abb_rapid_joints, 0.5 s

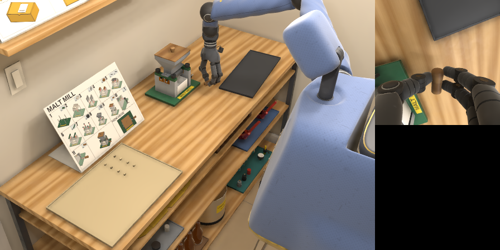R joints 114 61 -132 85 -73 21 -48, 734 -623 80, -9 11 -99, -93 34 13, 16, tips 0 -20 175, 15 19 177, -15 18 177. Torso joints 665. Base. Camera -146 1031 1297, 41 -67 -63, -85 -53 1
MoveAbsJ [114.2,60.5,-132.4,84.6,-72.7,21.2,-48.4], vmax, fine, tool0;
g_MoveTo 16.3;
Set_thumb [0.0,-20.3,175.5];
Set_index [15.2,19.3,177.4];
Set_middle [-15.2,17.7,177.3];
Set_torso [665.4];
Set_base [0.0,0.0,0.0];

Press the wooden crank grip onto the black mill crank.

MoveAbsJ [107.9,50.9,-133.3,63.2,-69.8,20.1,-73.4], vmax, fine, tool0;
g_MoveTo 1.8;
Set_thumb [0.0,4.4,164.6];
Set_index [15.2,-0.6,169.6];
Set_middle [-15.2,-0.9,170.2];
